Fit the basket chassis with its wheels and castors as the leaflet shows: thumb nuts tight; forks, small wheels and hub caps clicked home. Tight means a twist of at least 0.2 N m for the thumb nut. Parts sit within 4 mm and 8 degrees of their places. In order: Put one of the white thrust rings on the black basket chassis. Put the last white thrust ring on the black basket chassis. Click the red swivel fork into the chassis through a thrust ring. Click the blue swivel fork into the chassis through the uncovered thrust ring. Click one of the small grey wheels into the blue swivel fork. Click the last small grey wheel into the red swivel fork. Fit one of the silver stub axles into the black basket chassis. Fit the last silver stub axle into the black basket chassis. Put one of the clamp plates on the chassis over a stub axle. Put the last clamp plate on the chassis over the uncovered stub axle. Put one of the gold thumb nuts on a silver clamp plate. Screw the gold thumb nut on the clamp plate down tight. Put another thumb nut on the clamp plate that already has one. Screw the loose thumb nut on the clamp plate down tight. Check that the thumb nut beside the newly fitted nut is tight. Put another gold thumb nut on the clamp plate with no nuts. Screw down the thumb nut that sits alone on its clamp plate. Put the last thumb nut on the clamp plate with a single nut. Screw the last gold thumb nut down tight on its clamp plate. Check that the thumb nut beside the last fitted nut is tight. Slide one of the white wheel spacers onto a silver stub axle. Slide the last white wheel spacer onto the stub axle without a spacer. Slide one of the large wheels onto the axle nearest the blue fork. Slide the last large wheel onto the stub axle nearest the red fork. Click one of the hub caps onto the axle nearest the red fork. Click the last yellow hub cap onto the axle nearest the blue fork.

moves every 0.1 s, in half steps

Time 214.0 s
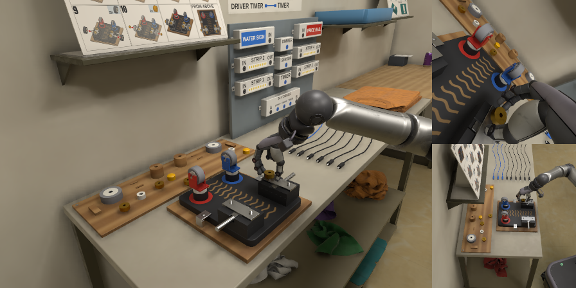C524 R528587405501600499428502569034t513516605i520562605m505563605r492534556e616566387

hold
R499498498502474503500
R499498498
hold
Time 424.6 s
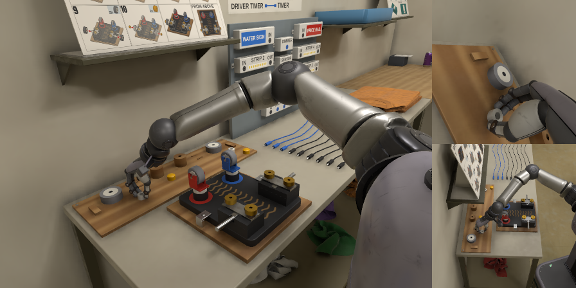C524 R447602413501600500413500549017t513523605i520552605m505552605r492534556e538533404

Rt500508498i499498499m500499499r500500497
Rt501511498i499497499m500499499
Rt500508498i499498499
Ri499496499m500496499r500500498
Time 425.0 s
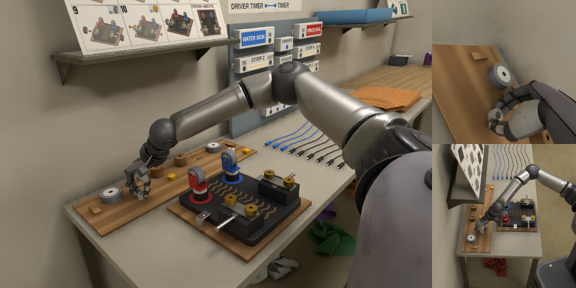C524 R447602413501600500413500549016t513525604i520553605m505553605r492534553e538533404

Rr500500498
Rr500500498
Rt501508498m500496498r500500498
Rr500500498
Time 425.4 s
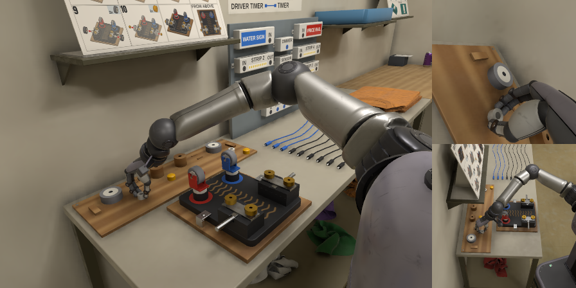C524 R447602413501600500413500549016t513524604i519552605m505552605r492534551e538533404

Ri500495499r500500498
R501494494r500500498
R508468480502494492500t500509498r500501498e504490499
R516440460503486479500e503474493
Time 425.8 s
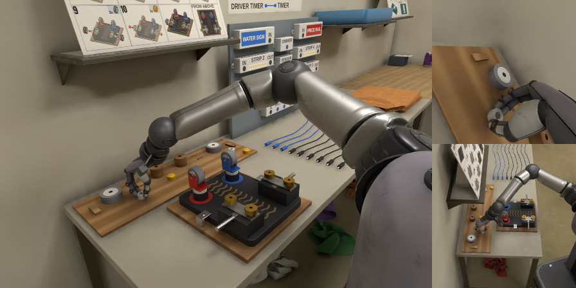C524 R447600411502600501412502548015t513524604i520552605m505552605r492535548e538533404

R531424421507474457500e489458481
R547426384508462437500t501510497i499495498m500495498r500501499
R557432357509452421500
R565440347511446413500
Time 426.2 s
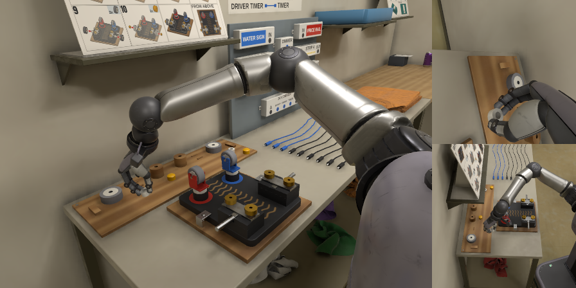C524 R453591398527596507409524534015t513525604i520552605m505552605r492536547e535526400

R569452349510444408500
R572466354511444406500e415468422
R576486363512442404500e410488421
R579506374513442402500e408506418
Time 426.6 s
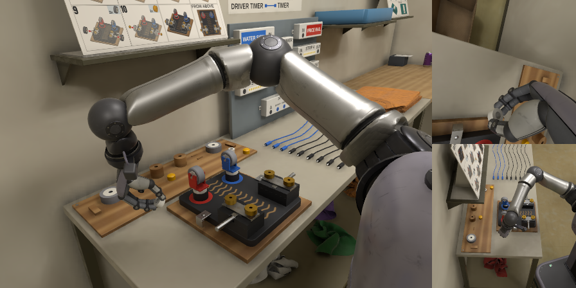C524 R467584374567568530428568509015t513525604i520552605m505552605r492536547e523519389

R582528386513440399500
R586546398512438397500e407524399
R589558410512438397500e412520381
R587558426512444404500e426510369
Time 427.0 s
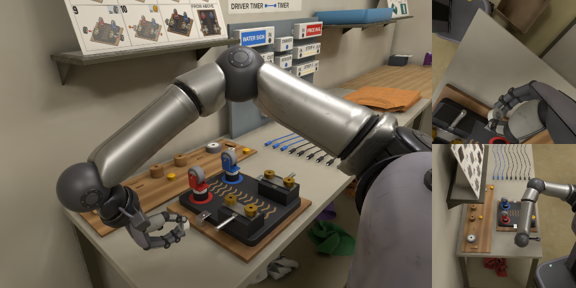C524 R481590360577523559473596498015t513525604i520552605m505552605r492536547e509522374

R581546459509458428500e452498397
R570528493506474455500e481492443
R550514509503488476500
hold
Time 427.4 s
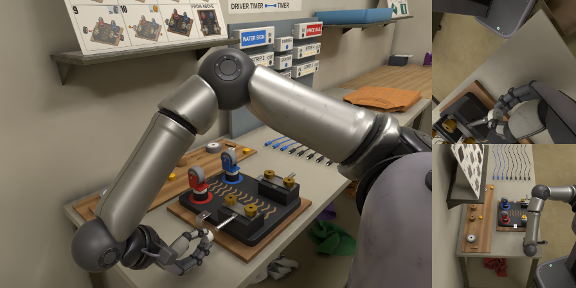C524 R491594358571501571499600500015t513525604i520552605m505552605r492536547e504521361

hold
hold
hold
R509498506497498502500
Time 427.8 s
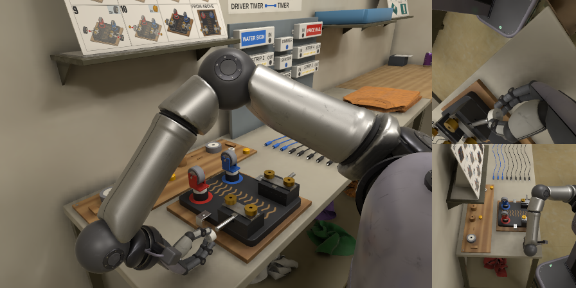C524 R492594358571500571500600500015t513525604i520552605m505552605r492536547e504521361

R513496513496496505500
R518496516496496505500
R517498515
hold
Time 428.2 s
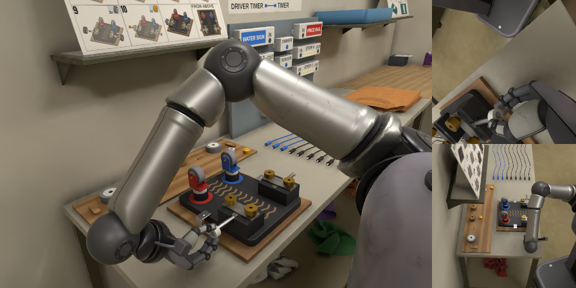C524 R494594361569503572498600498015t513525604i520552605m505552605r492536547e506519364

hold
R504500502
hold
hold
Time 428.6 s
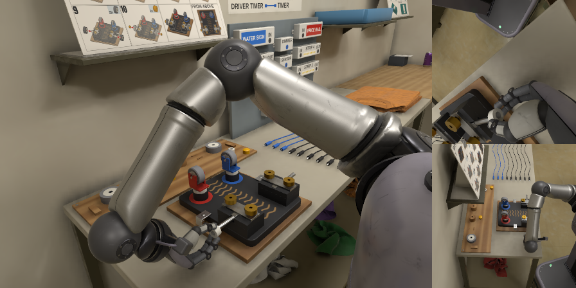C524 R494594361569503572498600498015t513525604i520552605m505552605r492536547e506519364

hold
R503502501
R504502499
hold
R504498499
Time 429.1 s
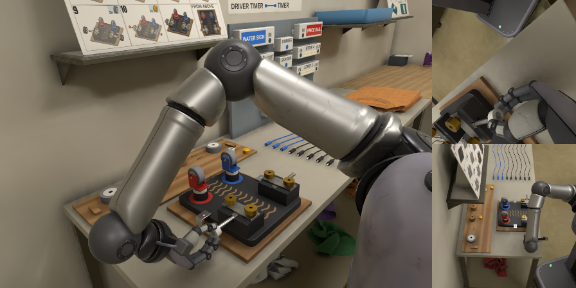C524 R494594361569503572498600498015t513524604i520552605m505551604r492536547e506519364

R504496499
R503496501
R501496502
R499498503
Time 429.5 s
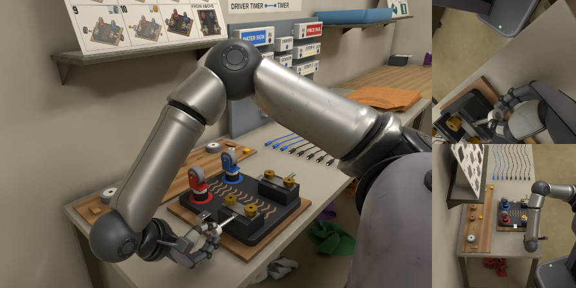C524 R495593361569503572498600498015t513524604i520552605m505552605r492536547e507518364

hold
R498500501
R499502498
R501504497
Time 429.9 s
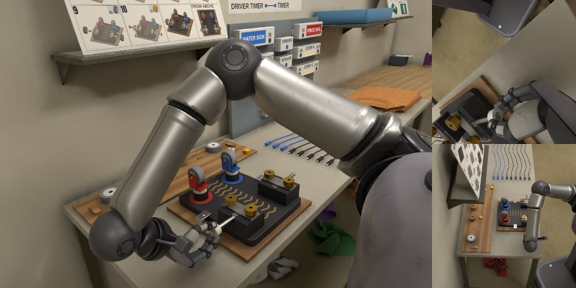C524 R494593362569503572498600498015t513524604i520552605m505552605r492536547e507518364

hold
R503502498
R503500498
R503498498t502511498i499496499
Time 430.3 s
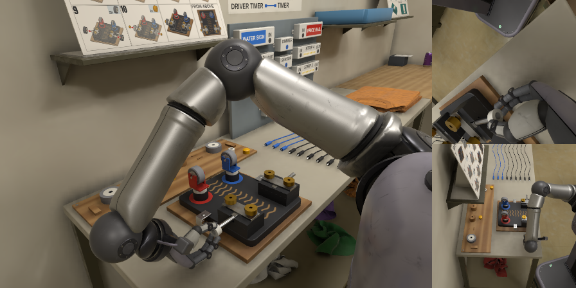C524 R495594362569503572498600498015t513524604i520551605m505551605r492536547e507519364

R502498499
hold
hold
hold
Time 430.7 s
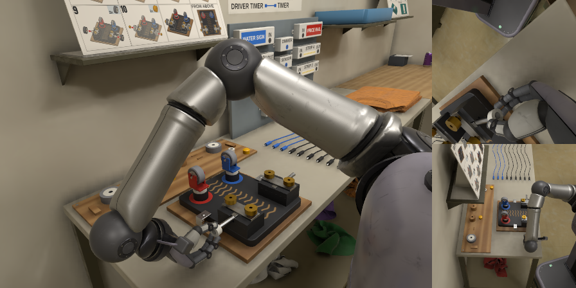C524 R495594362569503572498600498015t514524605i520552605m505551605r492536547e507518364

hold
R513500508
R523500520
R532500529
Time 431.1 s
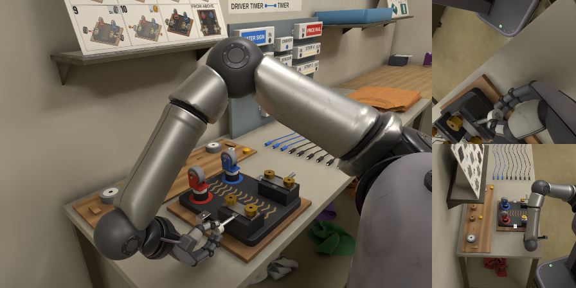C524 R496594363569503572498600498015t514524605i520551605m505551604r492536547e507518365

R537500533
R532498529e520490530
R526498521t500512497m499497499
R516498513
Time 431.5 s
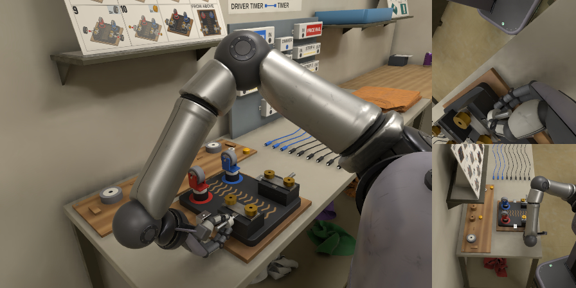C524 R501594368569503572498600498015t513524605i520551605m505551605r492536547e510516369

hold
hold
R503500501
hold
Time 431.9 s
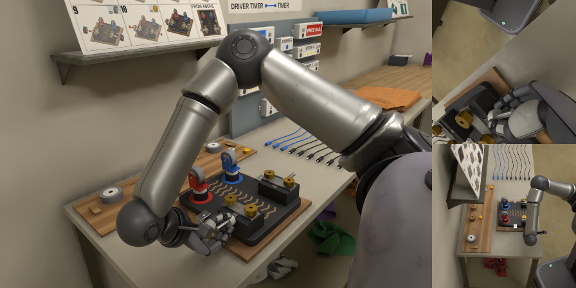C524 R501594369569503572498600498015t513525605i520552605m504552605r492536547e511516370

hold
Rt501508498i499497499
Rt500503500i500499500m500499500
Rt500499500i500501500m500501500
Rt500498500i500502500m500502500
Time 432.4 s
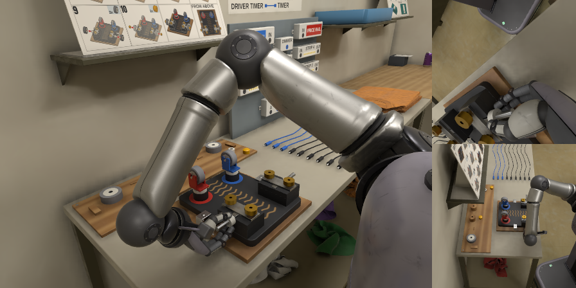C524 R501594369569503572498600498017t513523605i520553605m504552605r492536547e511516370

Rt500497500i500503500m500504500
Rt500496500i500505500m500505500
Rt500495500i500506500m500506500r500499504
Rt500497500i500505500m501505500
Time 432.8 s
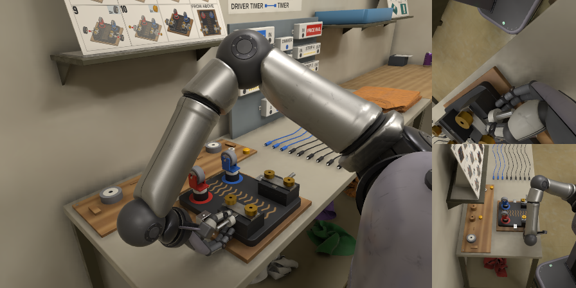C524 R502594369569503572498600498026t513519605i520557605m504557605r492536548e511516370

Rr500500505
Rr500499505
R495498493i500501500
R474498472
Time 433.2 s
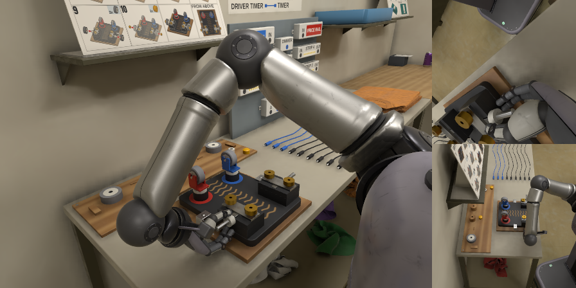C524 R501594368569503572498600498030t513518605i520560605m505560605r492534554e511516370

R449498450499500503500r500500501
R435490447496506512500
R434480463492516527500
R444464507486530553500
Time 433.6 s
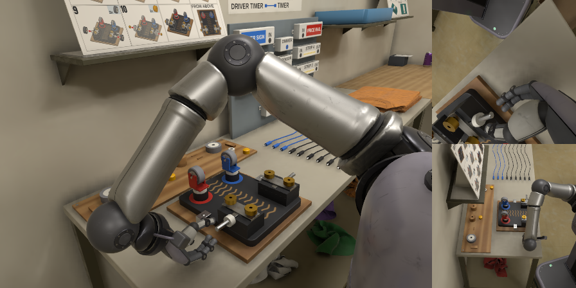C524 R493593362571508570492600497031t513518605i520561605m505560605r492534555e508517365

R457448546481542576500e591440576
R467436576477550593500e631432604
R475432587474554600500m500501500e659442612
R478430592473556603500e675460608
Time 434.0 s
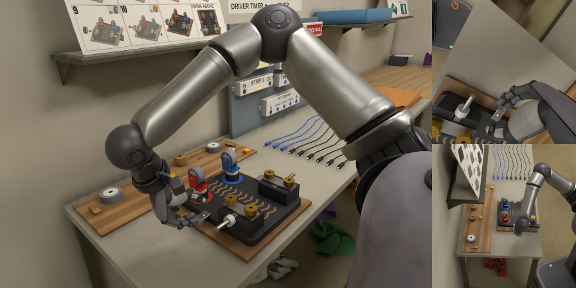C524 R486585372572553545443582493031t513518605i520561605m505561605r492534555e524507379

R482434594475558602500
R487440598477558598500
R495448603480556591500
R503456607483556582500e660552568
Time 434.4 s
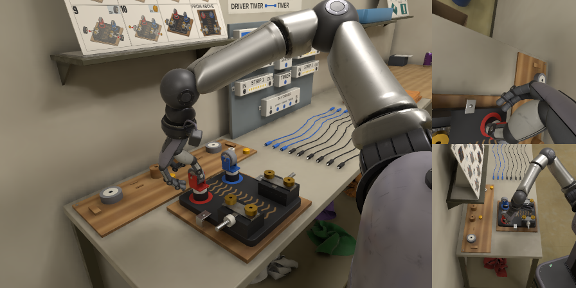C524 R483578385547586520412547506031t513518605i520561605m505561605r492534555e552506393

R511466611486554572500e647588570
R518476619490554563500e629624569
R523486627493556553500e612648562
R531496634496556544500e593658548
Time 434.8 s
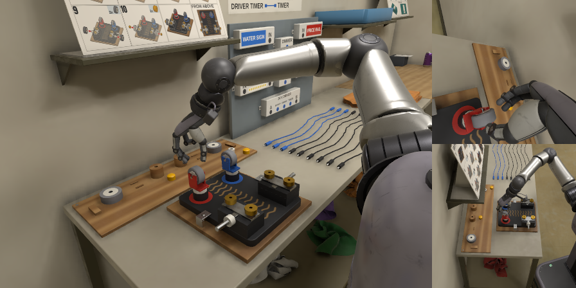C524 R484573405513599502407512534031t513518605i520561605m505561605r492534555e573522404

R539504643499558534500e572648531
R548514652501558523500e553626517
R556522660500558514500
R564530665501558504500
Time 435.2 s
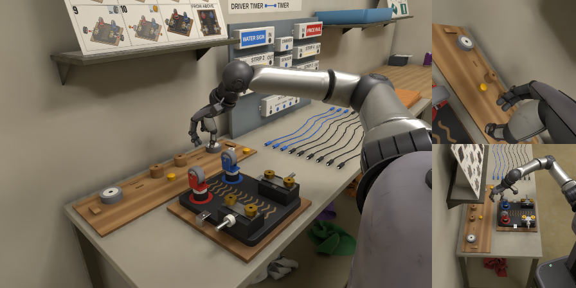C524 R491575429500600499421500561031t513518605i520561605m505561605r492534555e583543408

R566532668501558502500
R568534667502556499500
R565534666502556499500t500499500i500501500
R564534665501556497500
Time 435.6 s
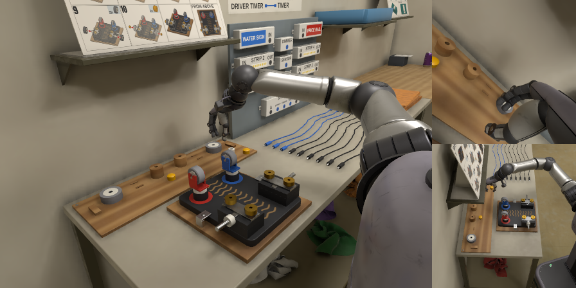C524 R500581455499600499443500582032t513517605i520561605m505561605r492534555e584547408

R561534657501552497500
R549540626503542498500
R535550590503530498500
R520560551
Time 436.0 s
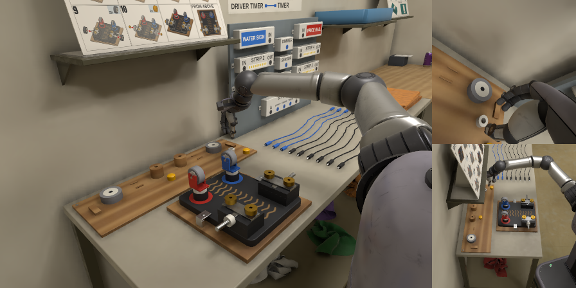C524 R508588474499600499462501593032t513517605i520562605m505561605r492534555e579542409

R510564525
R503550508502504499500
hold
hold
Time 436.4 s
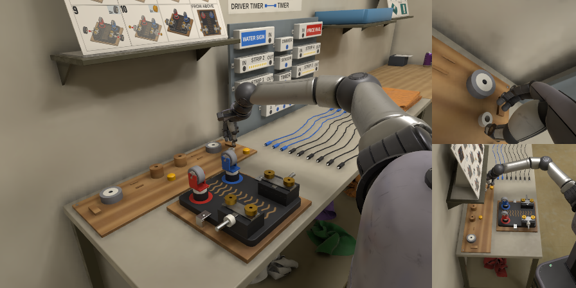C524 R508596477500600500465500594032t513517605i520562605m505561605r492534555e577542410

R501502497
hold
hold
R501512497
R501526497
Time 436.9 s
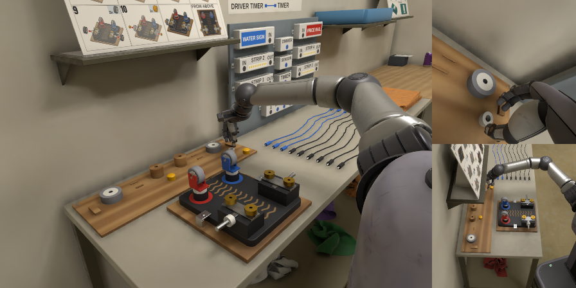C524 R508596477500600500465500594032t513517605i520562605m505561605r492534555e577542410

R501536497
R501536497
R501526497
hold
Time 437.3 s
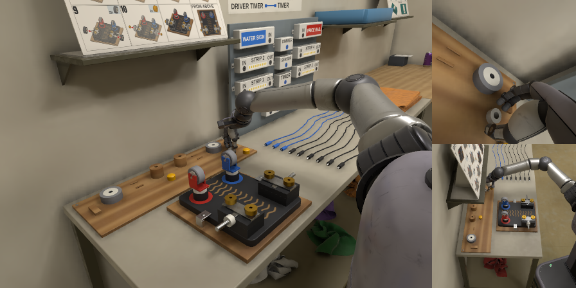C524 R509602476500600500465500594032t513517605i520562605m505561605r492534555e576543410

hold
Rt500505500i500496500m500496500
R499500498t500506500i500495500m500495500
Rt500506500i500495500m500495500
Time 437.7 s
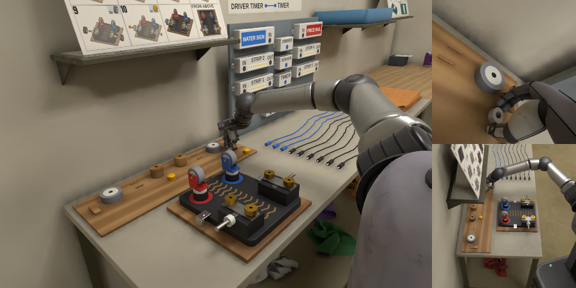C524 R509603476500600500465500594026t513520605i520559605m505558605r492534555e576543410

Rt500506500i500495500m500495500
Rt500505500i500495500m500495500
Rt500505500i500495500m500495500
Rt500500499i500495500m500500499
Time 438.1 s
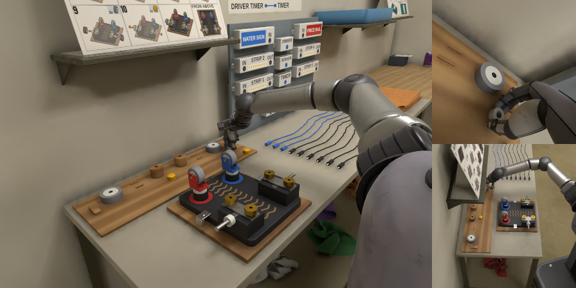C524 R508603476500600500465500594017t513525605i520553606m505554606r492534555e576543410

Rt500503499i500499500m500499500
Rt500508498i499498499m500497499
Rt501513497i499497499m500494499r500500498
Rt501510497m500495498
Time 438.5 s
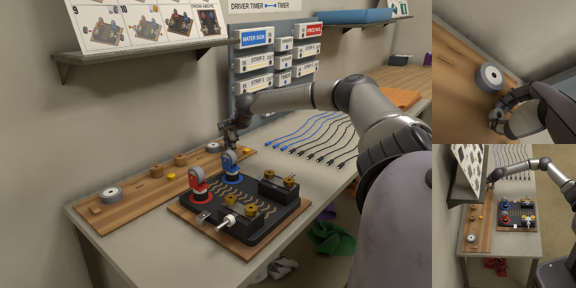C524 R508603476500600500465500594015t513526605i520553606m505554606r492534555e576543410

Ri499496499r500500498
Rr500500498
Rt500509498r500500498
hold
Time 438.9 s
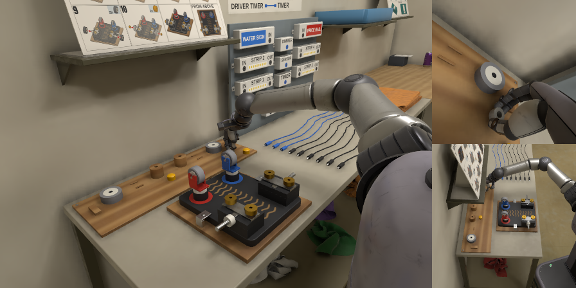C524 R508603476500600500465500594015t513526604i520553606m506554605r492534552e576543410

Ri500495498m499495498r500500498
Rt500510497r500500498
R502494496r500500498
R511468488495502503500i499496499r500500498
